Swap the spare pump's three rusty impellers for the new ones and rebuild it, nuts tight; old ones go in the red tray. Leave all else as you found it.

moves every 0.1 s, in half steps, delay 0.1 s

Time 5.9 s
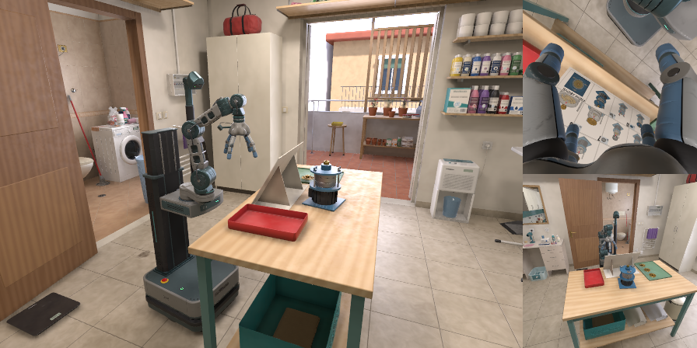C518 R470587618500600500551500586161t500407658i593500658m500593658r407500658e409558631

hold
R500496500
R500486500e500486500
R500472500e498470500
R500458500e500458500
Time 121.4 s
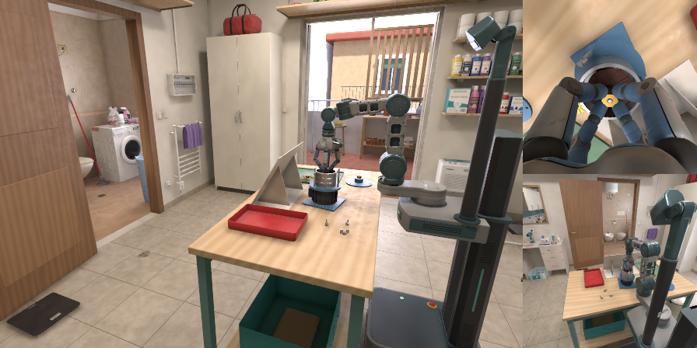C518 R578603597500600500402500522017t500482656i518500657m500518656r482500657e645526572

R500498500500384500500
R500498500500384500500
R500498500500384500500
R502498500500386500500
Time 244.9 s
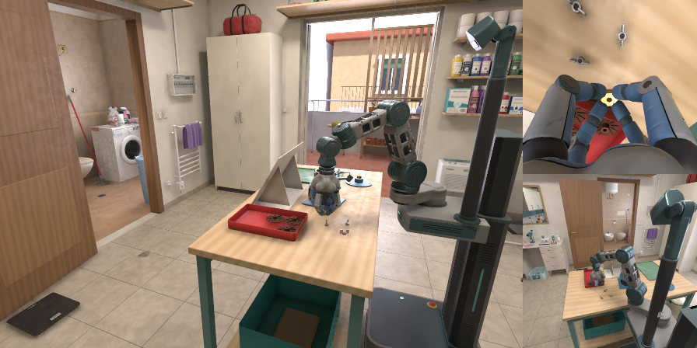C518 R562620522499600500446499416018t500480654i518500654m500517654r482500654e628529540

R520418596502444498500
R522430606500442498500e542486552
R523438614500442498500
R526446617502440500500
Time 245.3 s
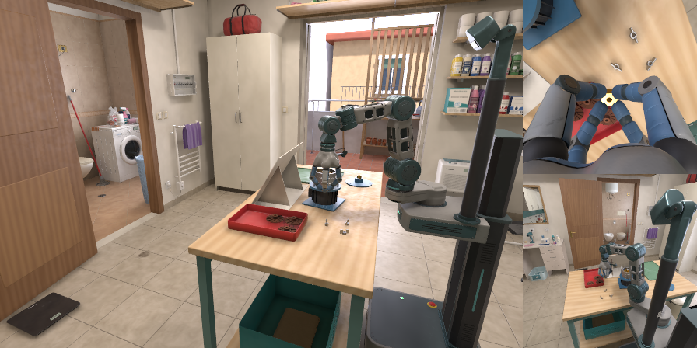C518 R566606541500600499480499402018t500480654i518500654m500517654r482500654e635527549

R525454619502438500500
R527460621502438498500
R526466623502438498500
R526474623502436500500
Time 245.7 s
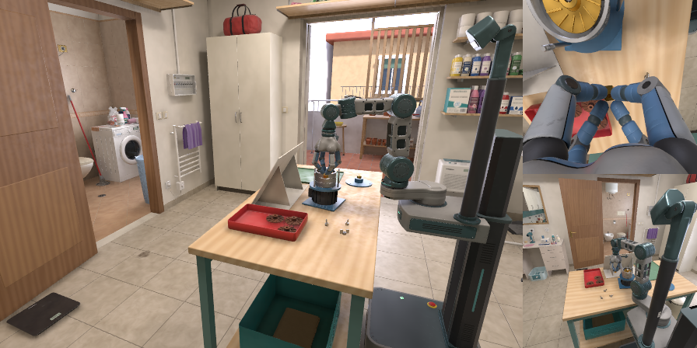C518 R571596566500600500525500403005t500486651i510500651m500510650r490500651e643525560

R527482621500432500500t500505498i489500494m500488494r511500494
R524492607500436500500t500492506i508500507m500509507r492500507
R514498564502460500500t500493506m500508507
Rt500495505i506500506m500506506r494500506
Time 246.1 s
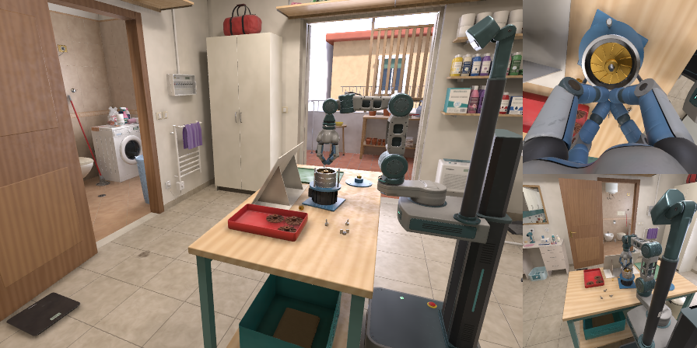C518 R577593590499600500565500424010t500484654i512500654m500513653r488500654e647525572

R499500496502498500500t500501502i500500502m500500502r500500502
Rt500503501i496500501m500497501r503500501
Rt500505500i495500500m500495500r505500500
R500500500t500505500i495500500m500495500r505500500
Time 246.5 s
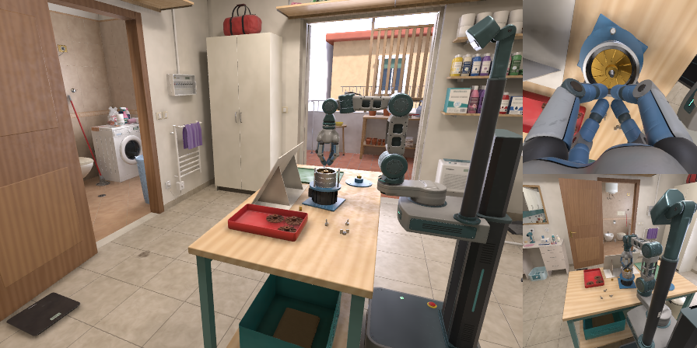C518 R577593590500600500567500426013t500483658i514500658m500515657r485500658e647525573

Rt500505500i494500500m500495500r505500500
Rt500505500i494500500m500495500r505500500
Rt500506500m500494500r506500500
R500500500500506500500t500493499i509500499m500507499r492500499
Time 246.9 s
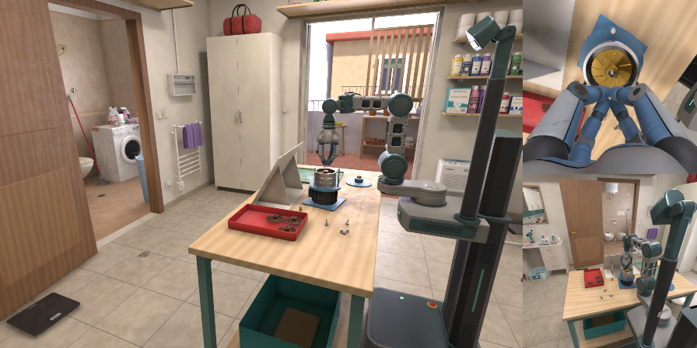C518 R577593590500600500567501426006t500488658i511500659m500512659r489500659e647525573

R498498498500526500500t500481499i521500498m500519498r480500498
R491496496498552500500m500519498r480500498
R481494490498574500500t500487499
R467492483500590500500t500495500m500507500r493500500
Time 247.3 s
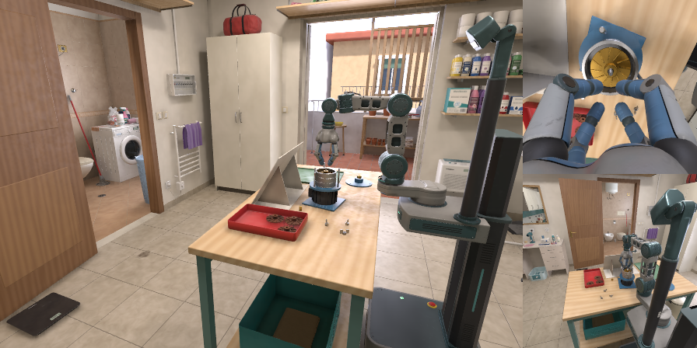C518 R575592589500600500538500408041t500470658i529500658m500529657r471500657e645525571

R449492473500596500500t500498500
R432502462500596500500i501500500
R418520455500586500500
R414538456500582500500
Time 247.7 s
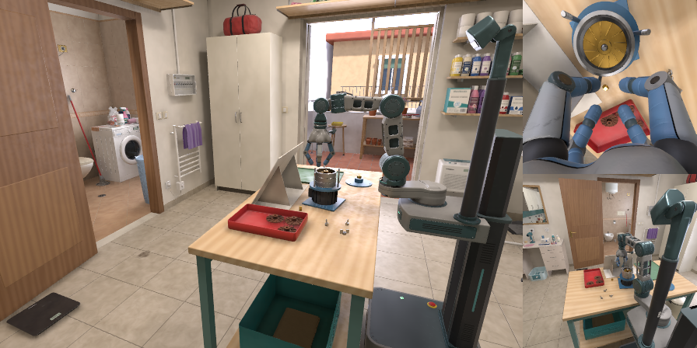C518 R563592583500600500478500402045t500468658i532500657m500532658r468500657e636526568

R430552464500586500500
R449562475500594502500
R463574480500598502500
R472586484500596502500
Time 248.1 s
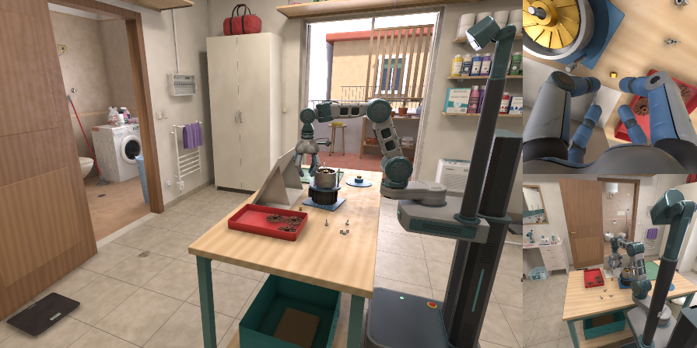C518 R550603576501600500423501436045t500468658i532500657m500532658r468500658e621531564

R479596490500582502500
R488592494500564502500
R495578497498542502500
R498556498498526502500e486512493
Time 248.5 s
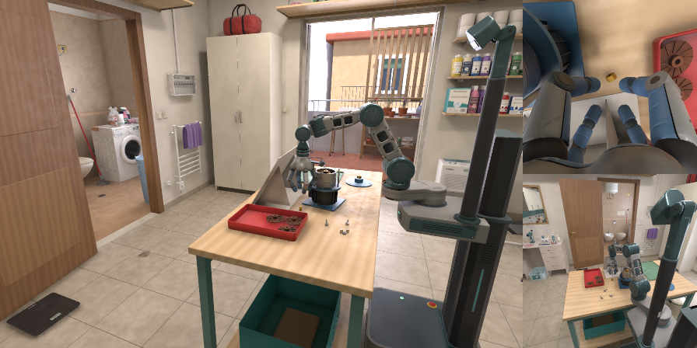C518 R546623574501600500401501486045t500468658i532500657m500532658r468500658e613535562

R500528500500512502500
R502508500
hold
hold
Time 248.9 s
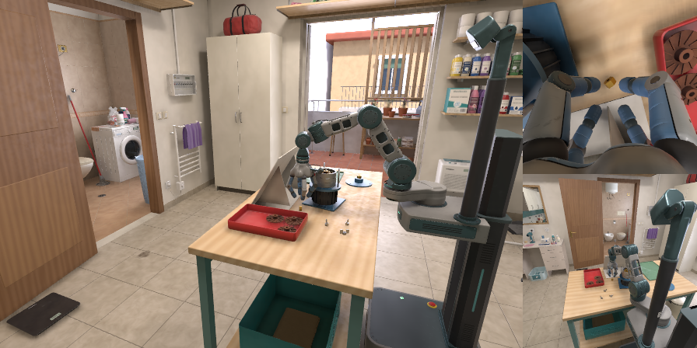C518 R546628574500600500400500494045t500468658i532500657m500532658r468500658e611536561

hold
R501512487
R502526473
R502532463
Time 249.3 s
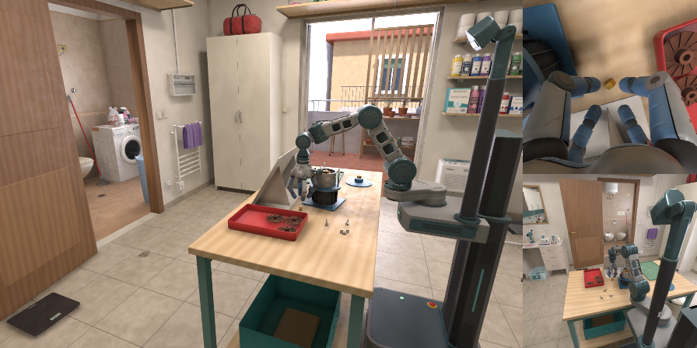C518 R546630572500600500400500494045t500468658i532500657m500532658r468500658e611536561

R502532463
R503530477
R502530491
R500518500
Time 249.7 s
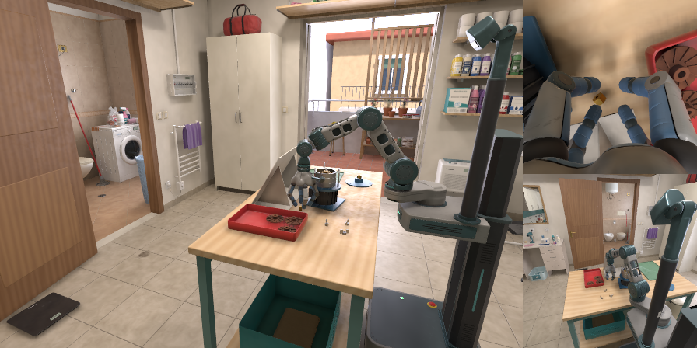C518 R546637566500600500400500494045t500468658i532500657m500532658r468500658e610538557

R500506500
hold
R500500500
hold
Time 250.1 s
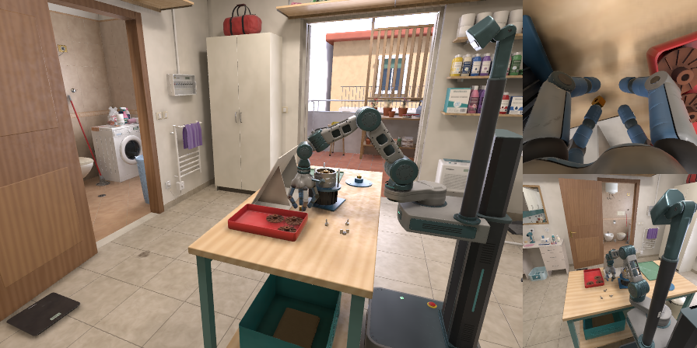C518 R546639566500600500400500494045t500468658i532500657m500532658r468500658e609538557

R500504502
R500506500
R500508500
R500508500
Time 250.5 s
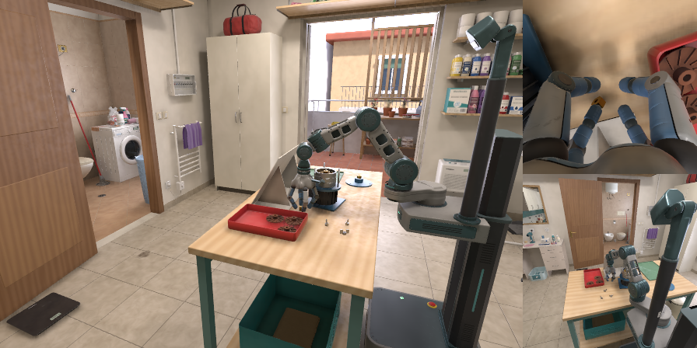C518 R546640566500600500400500494045t500468658i532500657m500532658r468500658e608539558

R500500500
hold
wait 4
R502500500
R506500501r499500500
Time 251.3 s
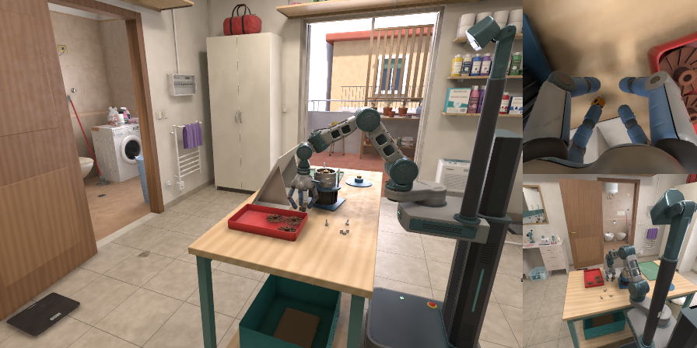C518 R546640566500600500400500494045t500468658i532500657m500532658r468500657e608539558

R510500500
R510500500
R508500500
R510500500
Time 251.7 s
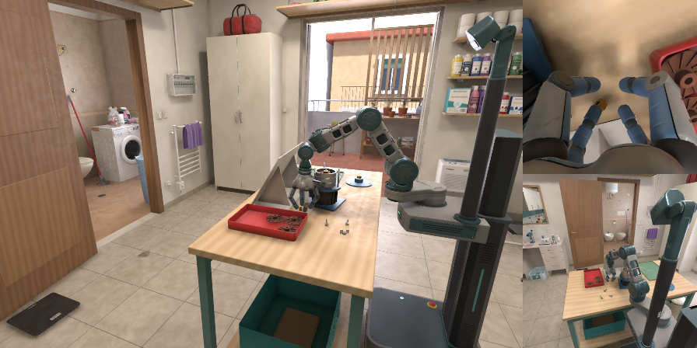C518 R548640566500600500400500494045t500468658i532500657m500532658r468500657e609538557

R510500500
R510500500
R508500500
R508500500
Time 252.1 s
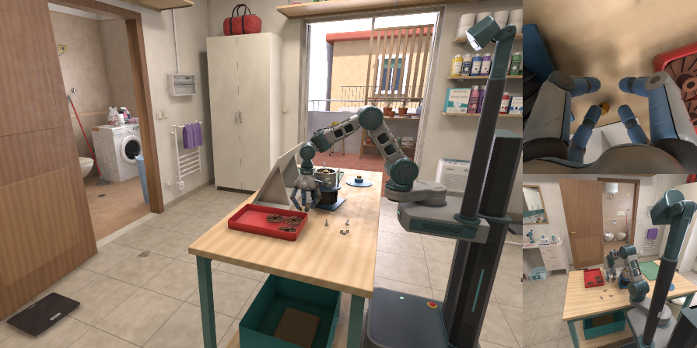C518 R550640566500600500400500494045t500468658i532500657m500532658r468500657e611537557

R508502500
R508504500
R508502500
R504494501
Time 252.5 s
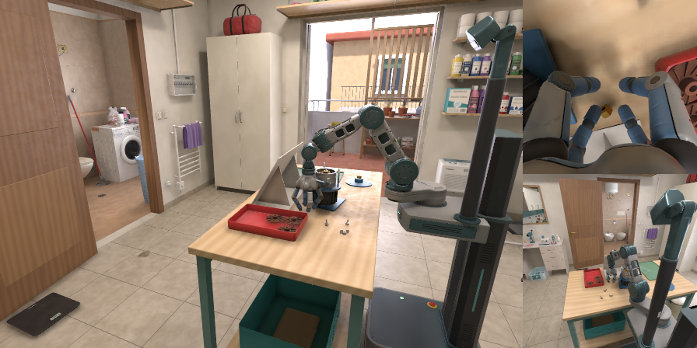C518 R551640566500600500400500494045t500468658i532500657m500532658r468500657e612536557

R502484500
R500474500
R498470502
R492474520
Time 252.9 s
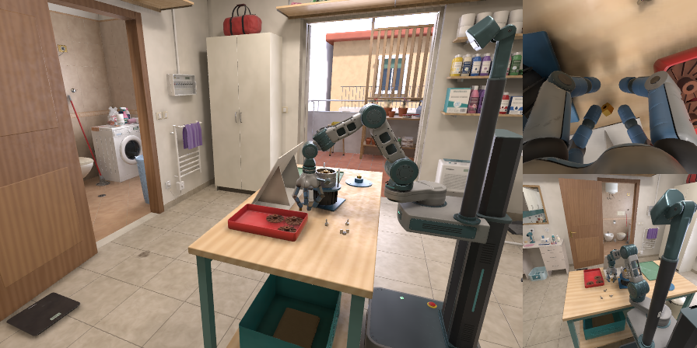C518 R552637566500600500400500494045t500468658i532500657m500532658r468500657e614535557

R486482538
R483488545
R484490540
R491494523
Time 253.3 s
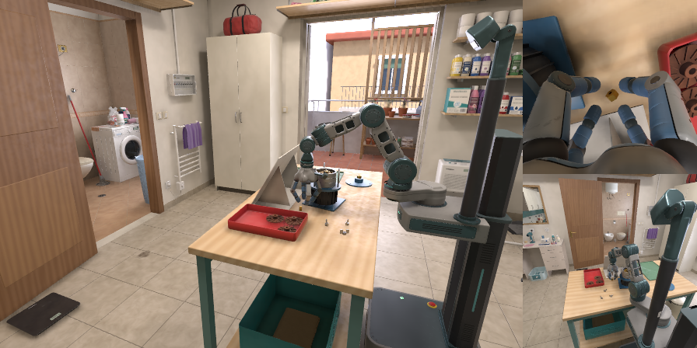C518 R550633572500600500400500494045t500468658i532500657m500532658r468500657e613535560

hold
R500500500
R500500500
R500500498
R495508487
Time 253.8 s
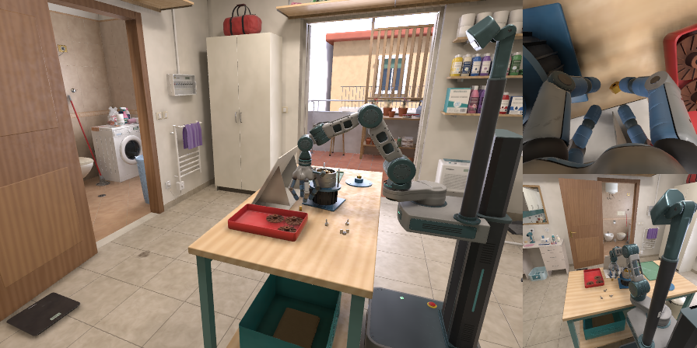C518 R548632575500600500400500494045t500468658i532500657m500532658r468500657e612536562

R491514471
R489518461
R489518459
R491520471
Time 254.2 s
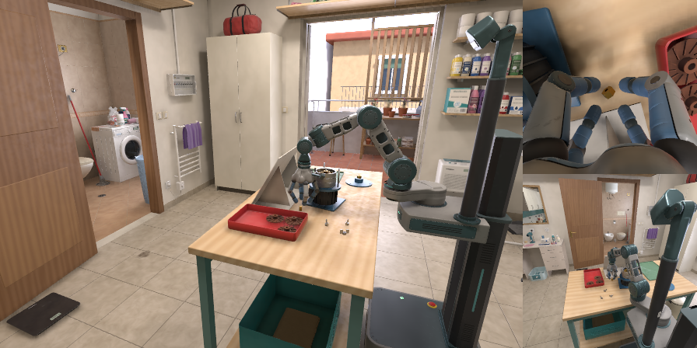C518 R547635570500600500400500494045t500468658i532500657m500532658r468500657e611537560

R495522485
R497518497
R500512500
R502508500
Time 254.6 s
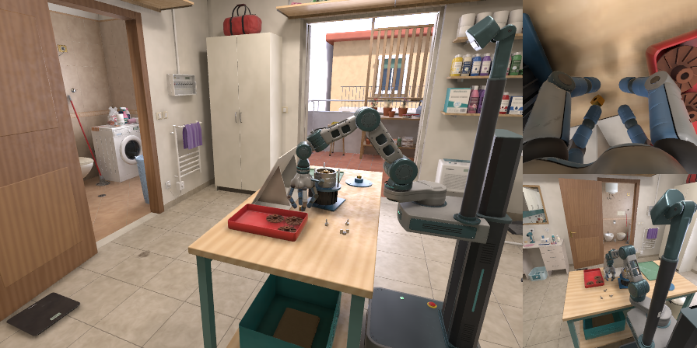C518 R545639566500600500400500494045t500468658i532500657m500532658r468500657e608539558

R500506502
R502504502
R504502501
R508502498
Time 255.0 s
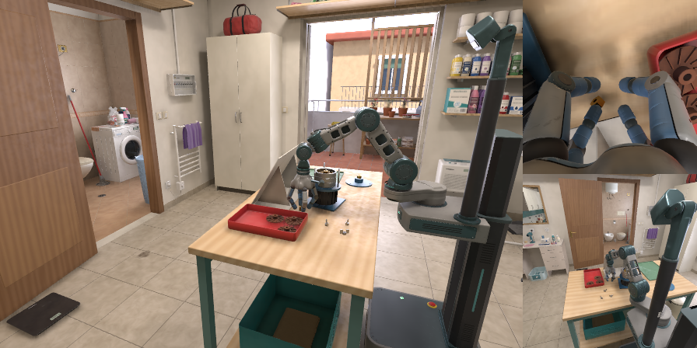C518 R546640566500600500400500494045t500468658i532500657m500532658r468500657e608539558

R510502500
R510502500r499500501
R510502500
R510502500
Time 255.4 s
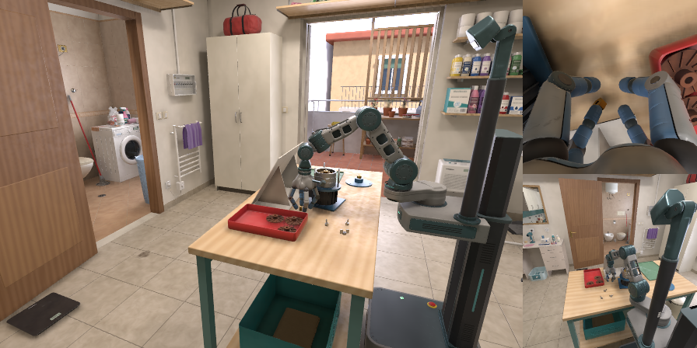C518 R547640566499600500400499494045t500468658i532500657m500532658r469500657e609538558

R512504499
R510504498
R510504498
R508504498498500498500r497500502
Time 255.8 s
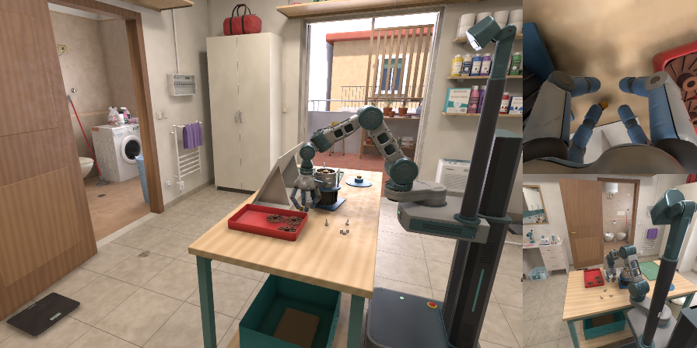C518 R549640566500600501400500494045t500468658i532500657m500532658r469500657e611537557

R510504498
R508504500
R506502501r499500500
R504494501r501500499
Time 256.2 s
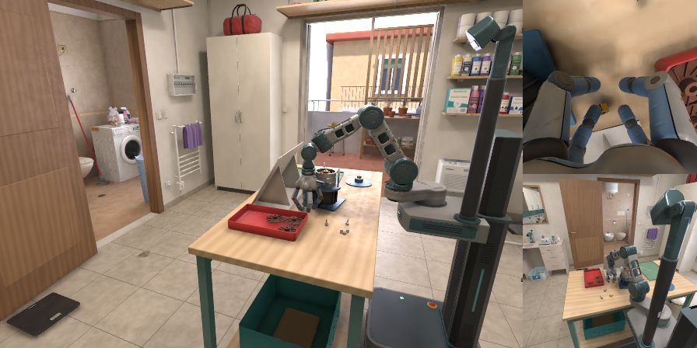C518 R551641565500600500400500494045t500468658i532500657m500532658r467500659e611536557

R502484500
R500474500
R498470502
R492474520
